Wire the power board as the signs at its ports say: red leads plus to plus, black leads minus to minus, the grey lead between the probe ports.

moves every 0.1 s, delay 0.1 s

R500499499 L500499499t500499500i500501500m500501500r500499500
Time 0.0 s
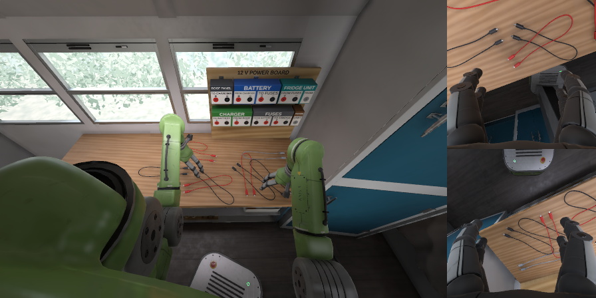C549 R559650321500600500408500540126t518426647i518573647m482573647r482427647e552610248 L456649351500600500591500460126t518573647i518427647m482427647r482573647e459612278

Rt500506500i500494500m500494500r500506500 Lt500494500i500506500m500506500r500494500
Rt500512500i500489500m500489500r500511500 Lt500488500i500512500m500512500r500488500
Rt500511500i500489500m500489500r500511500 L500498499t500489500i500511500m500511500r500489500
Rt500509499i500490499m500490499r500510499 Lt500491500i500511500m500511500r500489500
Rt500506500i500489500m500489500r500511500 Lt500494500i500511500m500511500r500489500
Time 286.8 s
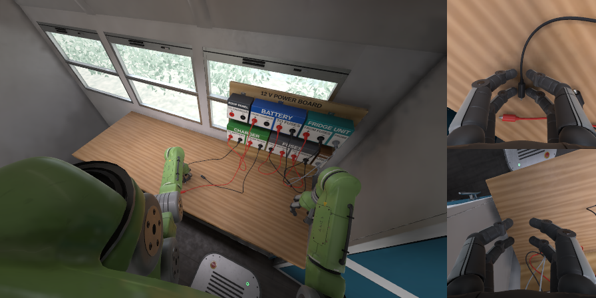C549 R579659301500600501421500561026t519479647i518521647m482521647r482479646e554624233 L439710371497600508594500533009t518512647i518487647m482487647r482514647e454624294

L501502499t500495500i500506500m500501500r500500499
L501503499t500495500i500506500m500501499r500500499
Lt500499500i500502499m500504499r500497499
L501504499t500490495i500516492m500520492r500481493
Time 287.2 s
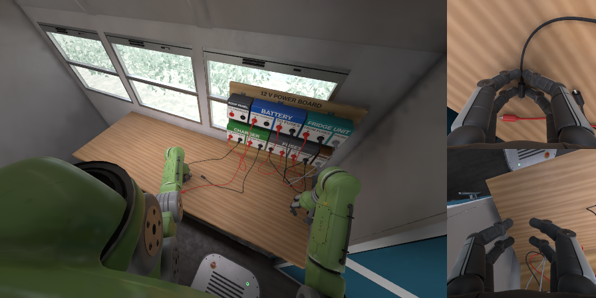C549 R579659301500600501421500561026t519479647i518521647m482521647r482479646e554624233 L439710372497600508594501533000t518507647i518493647m482487647r482514647e454624294

L501505499500500499500t500476485i500534477m500539477r500462478
L500506498t500465473i500546458m500551457r500449458
L500507498499500499500t500463469i500548452m500553450r500447452
L501507498498500499500m500553451
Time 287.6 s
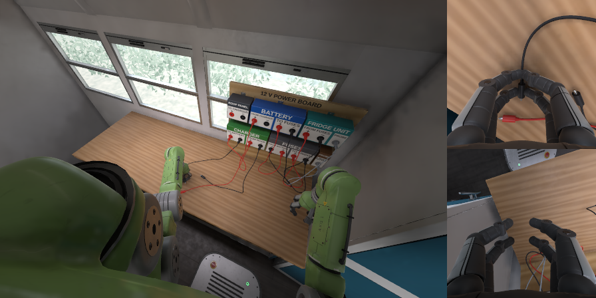C549 R579659301500600501421500561026t519479647i518521647m482521647r482479646e554624234 L438711372497600508594500533000t518505645i518496645m482490646r482512646e453624296

Lt500464470
hold
hold
L500503498498500499500t500468475i500544459m500549458r500451459
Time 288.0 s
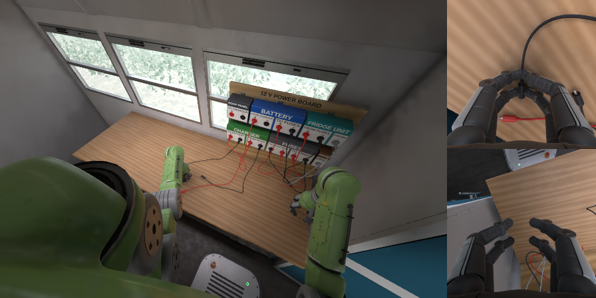C549 R579659301500600501421500561026t519479647i518521647m482521647r482479646e554624234 L439711372498600506594500533000t518504645i518495645m482490646r482511646e453624297

L500500498497500499500t500485489i500525482m500531481r500469481
L500498499t500508500i500496499m500501498r500498498
L501497498t500516502i500483502m500490501r500509501
Lt500515503i500480503m500488501r500510501
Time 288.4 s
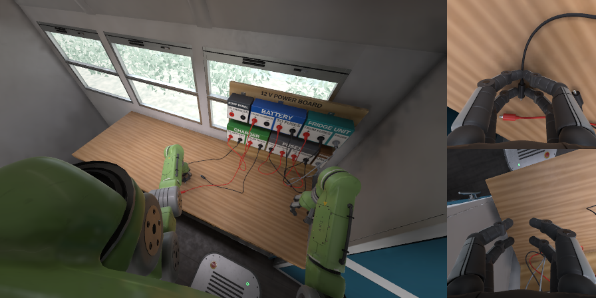C550 R579659301500600500421500561026t519479647i518521647m482521647r482479646e554624233 L439710371499600503594500533004t518512645i518492644m482486646r482514646e453623297

L500497498t500509502i500486503m500489501r500510501
L500496499i500495500m500496500r500504500
hold
L500500500i500501500m500502500r500499500
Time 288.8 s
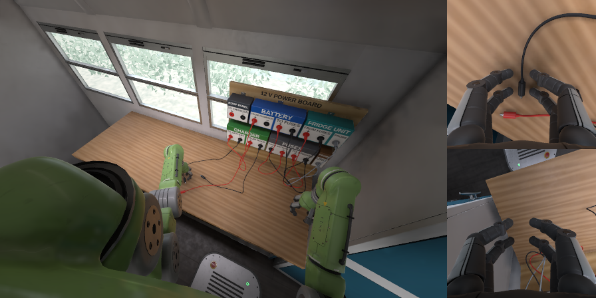C549 R579659301500600501421500561026t519479647i518521647m482521647r482479646e554624233 L439709371499600503594500533026t518521647i518478646m482478647r482522647e453623297

L500502499t500496499i500502500m500503500r500497500
L500501499t500494499i500504500m500505500r500495500
L500501499i500505500m500505500r500495500
Lt500496500i500505500m500505500r500495500
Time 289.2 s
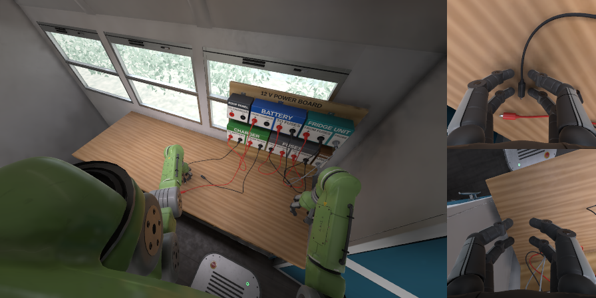C549 R579659301500600500421500561026t519479647i518521647m482521647r482479646e554624233 L439710371499600503594500533018t518516646i518482646m482482647r482518647e453623297

L500501499t500496500i500505500m500505500r500495500
Lt500496500i500505500m500505500r500495500
Lt500496500i500505500m500505500r500495500
L501501498t500496500i500505500m500505500r500499500
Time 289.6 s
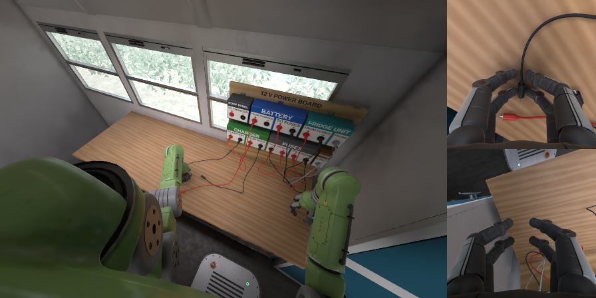C549 R579659301500600501421500561026t519479647i518521647m482521647r482479646e554624233 L439710372499600503594500533006t518510646i518488647m482487647r482514647e453623298

L501502498t500496500i500505500m500500499
L500503498t500496500i500505500m500500499
L500504499t500496500i500505500
L500504498t500496500i500505500
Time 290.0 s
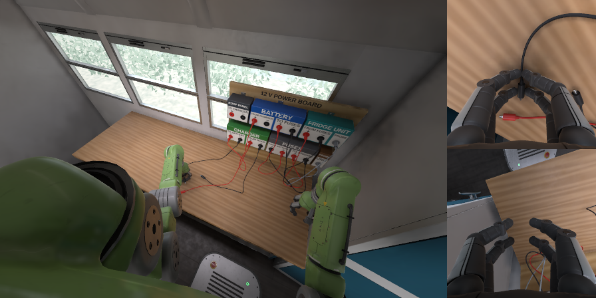C549 R579659301500600501421500561026t519479647i518521647m482521647r482479646e554624233 L439711372499600503594500533000t518507647i518492647m482486646r482514646e453623298

L500505498t500495500i500506499
L500506498t500494499i500507499m500499500
L500507498t500491496i500513494m500510496r500490496
Lt500475484i500535476m500533481r500467481
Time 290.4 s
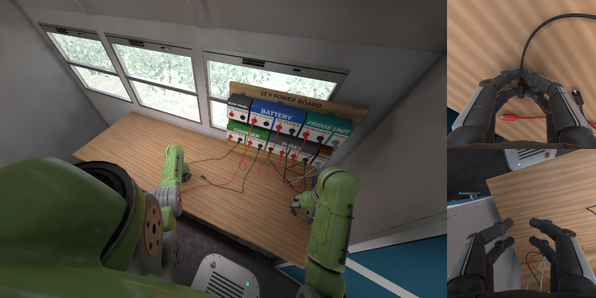C549 R579659302500600501421500561026t519479647i518521647m482521647r482479646e554624234 L438711372499600504594500533000t518505647i518493647m482487646r482512646e453623299

Lt500463471i500550454m500548462r500452461
Lt500460466i500553446m500551455r500449454
Li500552447r500450455
hold
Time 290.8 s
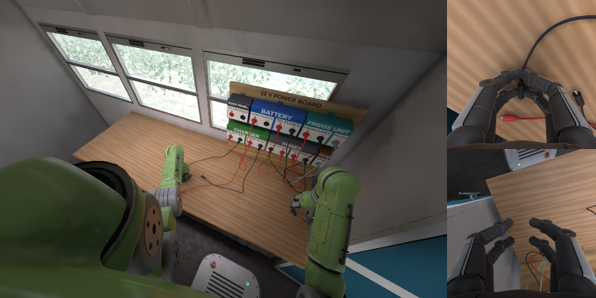C549 R579659301500600501421500561026t519479647i518521647m482521647r482479646e554624234 L438711372499600504594500533000t518503646i518494646m482489645r482510645e453623298

hold
hold
L502499498
L503490498
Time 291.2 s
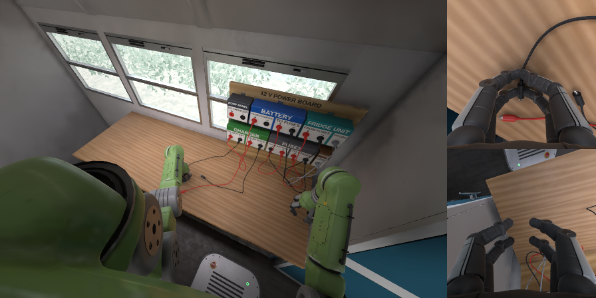C549 R579659301500600501421500561026t519479647i518521647m482521647r482479646e554624234 L439711372499600503594500533000t518503646i518494647m482489645r482510645e453623298

L505474498500504500500
L507459497500510500500
L510448495499520500500
L511441496499529500500
